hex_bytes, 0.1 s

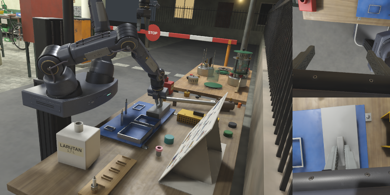R 114 514 1292, 17 91 37, 91 -1 -42, 13. L -12 121 1588, 0 100 0, -43 0 -90, 110. Base. Camera 592, 3 35 94, 100 -7 0

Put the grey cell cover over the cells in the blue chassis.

8108037DF800800800EDE800800800800800800000800800800
